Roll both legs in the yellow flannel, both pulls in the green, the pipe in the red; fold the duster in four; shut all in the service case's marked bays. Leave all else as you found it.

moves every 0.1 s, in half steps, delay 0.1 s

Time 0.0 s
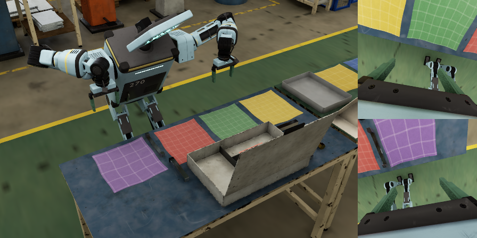C537 R411758613501600500414500449110e337702635 L560775704501600500414501449110e570723780

hold
B500501500
B501504500
B503509500
B504514500
B505518500
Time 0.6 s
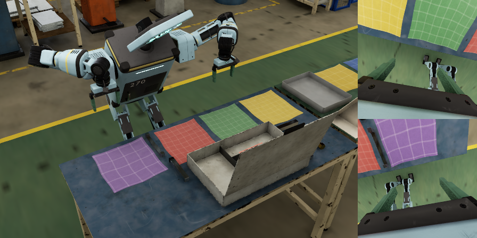C537 R413758613501600500414501449110e340702636 L563775704501600500414501449110e573723781

B506521500
B508525500
B509528501
B509531501
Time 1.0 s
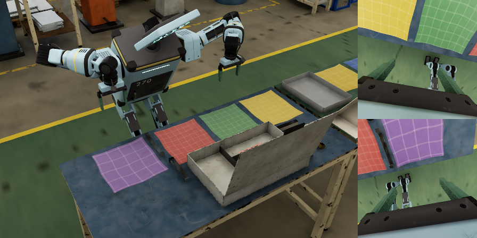C537 R423758616501600500414501449110e351702638 L573775707501600500414501449110e584723784

B510533500
B510535500
B510536500
B511537500
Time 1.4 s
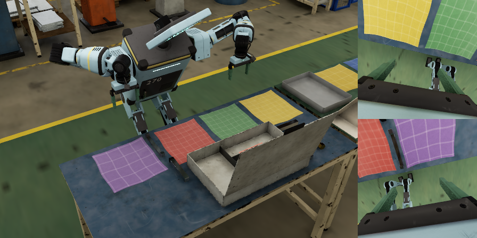C537 R437758619501600500414501449110e362702641 L586775710501600500414501449110e596723787

B511538501
B511537501
B511536500
B511535500
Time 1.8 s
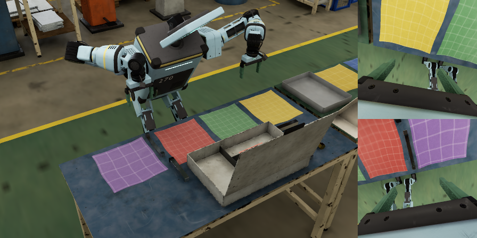C537 R456758624501600500414500449110e383702646 L605775716501600500414501448110e616723793

B510533500
B509531500
B508528500
B507525501
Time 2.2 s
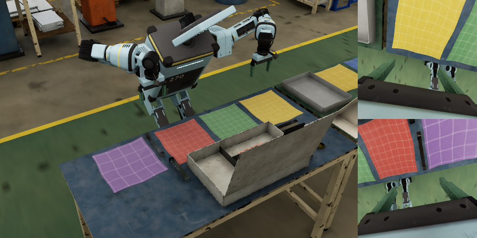C537 R469758627501600500414500449110e394702649 L618775719501600500414501448110e627723795

B506522501
B505518500
B504513500
B503509500
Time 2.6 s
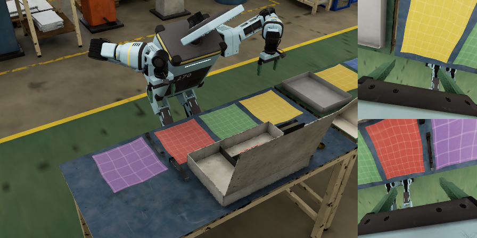C537 R479758630501600500414500448110e404702652 L628775722501600500414501448110e637723798

B502505500
hold
hold
hold
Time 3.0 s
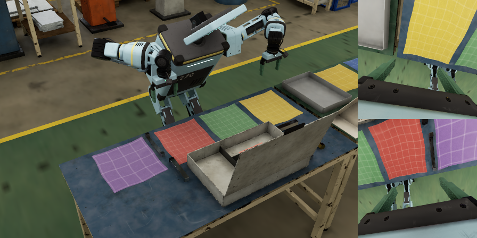C537 R481758631501600500414500448110e407702652 L630775722501600500414501448110e639723799

hold
R504500502502504496500
R507500503504508491500
R514498504508514486500e492508503
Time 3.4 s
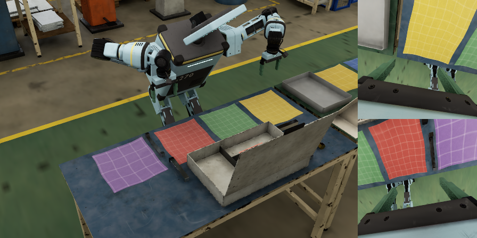C537 R481758631502600500414502449110e406703652 L630775722501600500414501448110e639723799

R520496504513520482500e491508505
R525494507515524476500e485516504
R530490507519530471500e479524504
R537484505524536467500e479526504
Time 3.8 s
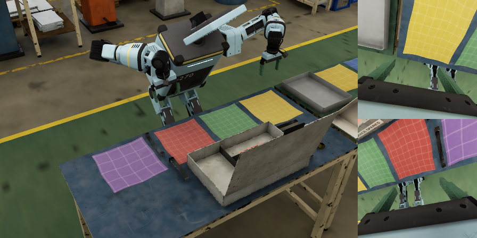C537 R486757632519598509408521466110e403707653 L630775722501600500414501448110e639723799

R543476502530542463500e477532503
R547466497537546457500e475538502
R548454491543550453500e473546501
R548442482548552451500e473548501
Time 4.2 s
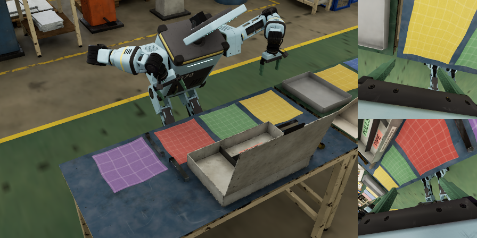C537 R495752632547586519412548499110e399712654 L630775722501600500414501448110e639723799

R546432470558554449500e477552498
R541422457566556446500e480558496
R532416442574556446500e484562493
R522412426584552443500e487564490
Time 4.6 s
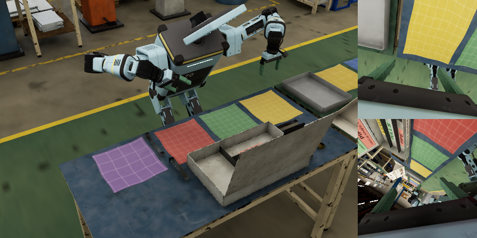C537 R504737626583551522446564555110e394723653 L630775722501600500414501448110e639723799

R507414409591548442500
R495422393600546442500
R485438380607540440500
R479458370614532441500
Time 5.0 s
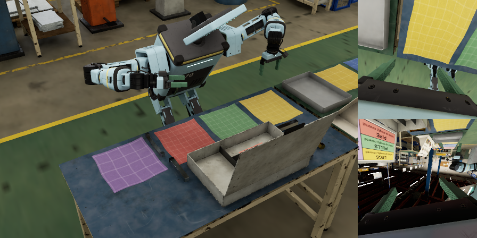C537 R506717603600494499501509600110e392741650 L630775722501600500414501448110e639723799

R475482360620526442500e518568469 Le500500500
R476510356624522441500e523556469
R485536362626518442500
R496566371629514446500
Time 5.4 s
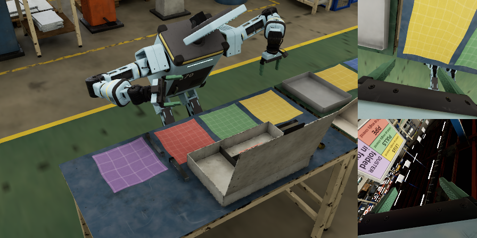C537 R501715576589470466505433574110e396751645 L630775722501600500414501448110e639723799

R508590388630510448500
R525610408629510452500
R541628433626510457500e549524458
R553634460623510465500e548510460
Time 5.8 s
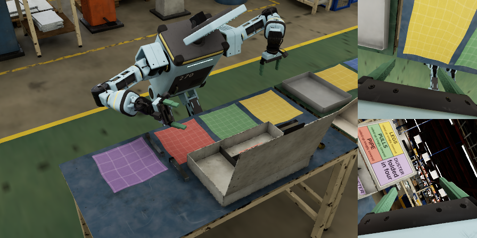C537 R504738550574492433468409475110e407760634 L630775722501600500414501448110e639723799

R557632484618514471500e550502461
R550622500608518484500e552498462
R534608508593520497500e548492466
R514592508576522507500e543486471
